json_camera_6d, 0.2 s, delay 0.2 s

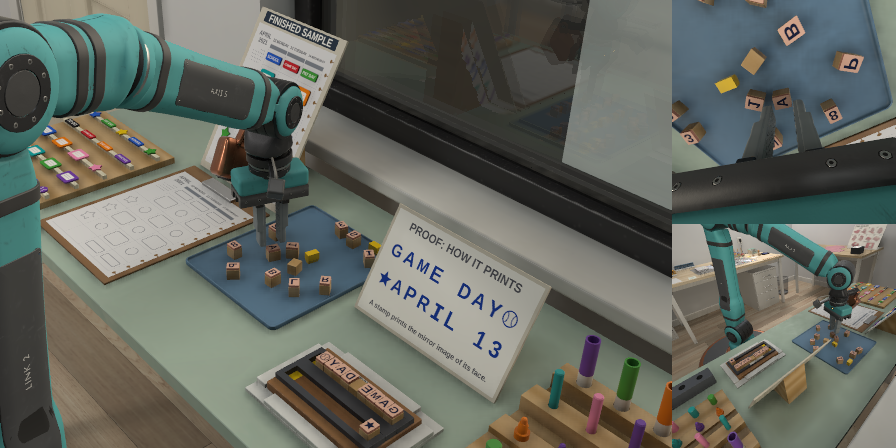R -103 18 1393, -2 85 53, -92 19 -35, 22. Camera 1536, 2 -85 -53
{"arm": {"position": [-0.103, 0.018, 1.393], "rotation": [0.395, 0.493, -0.775, -0.918, 0.193, -0.346], "gripper": 0.022}}

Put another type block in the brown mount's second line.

{"arm": {"position": [-0.104, 0.029, 1.400], "rotation": [0.395, 0.493, -0.775, -0.918, 0.193, -0.346], "gripper": 0.022}}
